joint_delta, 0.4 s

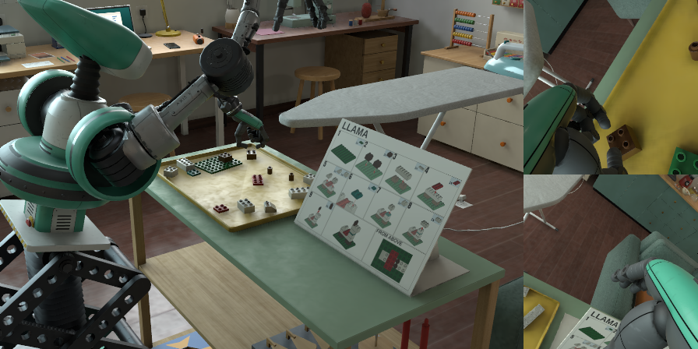R joints 139 17 -67 51 71 -107 35, 600 -131 1265, -1 1 -100, 100 -9 -1, 96, tips 15 -12 123, 21 106 124, 4 106 125, -13 107 122, -28 104 102. L joints 71 32 -34 63 59 -70 -19, 709 258 794, -2 1 -100, -87 50 2, 13, tips 17 -27 106, 18 -67 108, 6 -44 74, -10 -40 66, -22 -39 59. Torso joints 147. Base. Camera -352 -1435 1536, 50 77 -38, 84 -54 0

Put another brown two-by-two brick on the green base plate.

L489496499491498516492501t500500500m500500500r500500500l501500499 B500500500
